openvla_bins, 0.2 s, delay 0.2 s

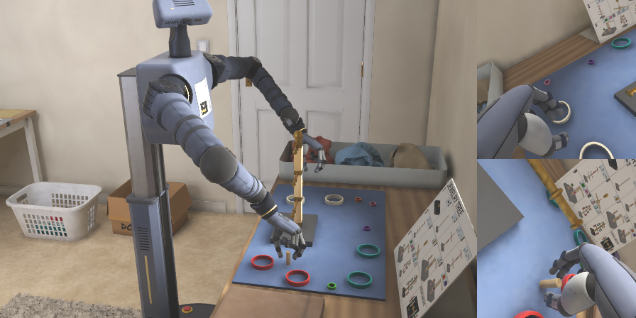R 153 293 1617, -1 99 12, 99 2 -16, 28, tips 15 25 124, 23 68 126, 6 68 125, -10 40 67, -21 39 60. L 281 37 2017, -6 100 7, -94 -8 33, 26, tips 15 -26 124, 24 -67 126, 6 -68 125, -10 -40 66, -22 -39 60. Base. Camera 892, -4 -94 -35

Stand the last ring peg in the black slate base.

128 128 128 128 128 128 29 128 131 128 128 125 128 128 124 128 128 128 128 128 128 128 128 128 128 128 128 128 70 128 128 128 128 128 128 128 128 128 128 128 128 128 128 128 128 128 128
